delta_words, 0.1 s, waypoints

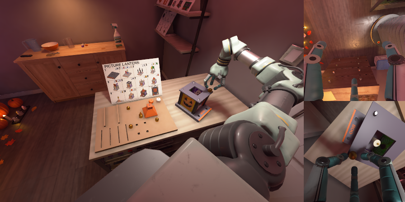R 381 436 558, 1 100 0, -59 0 81, 38, tips 0 -27 147, 23 13 146, -23 14 147. L -568 369 -187, 0 100 0, 76 0 65, 142, tips 0 82 147, 71 -41 147, -71 -41 147. Base. Head -40 46. Camera 646, 0 72 70, 100 0 0

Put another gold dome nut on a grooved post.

R left 75 up 25 near 4 ccw 15 open 1t500500500i501500500m500500500 L right 0 tipaway 0 B500500500 E504500
